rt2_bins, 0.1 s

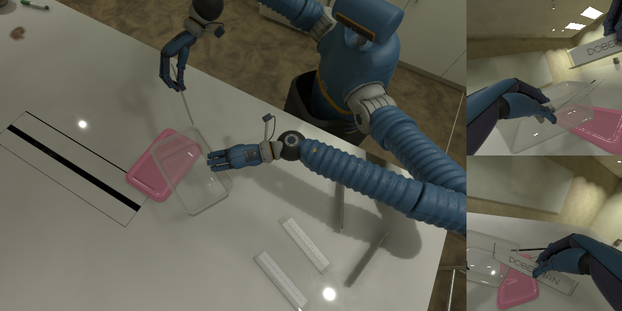R 738 138 1286, 10 50 -86, 98 9 17, 1, tips 15 37 144, 22 54 142, 6 51 142, -11 50 137. L 686 340 1172, 63 -33 -70, -77 -30 -56, 1, tips 15 -34 144, 23 -50 143, 6 -49 142, -10 -46 138. Camera 752 732 1974, -14 -43 -89, -97 25 3

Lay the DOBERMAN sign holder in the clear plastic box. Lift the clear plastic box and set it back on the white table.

0 132 144 126 128 128 121 255 128 128 128 128 128 128 128 128 128 128 128 128 125 117 128 128 128 119 255 128 128 128 128 128 128 128 128 128 128 128 128
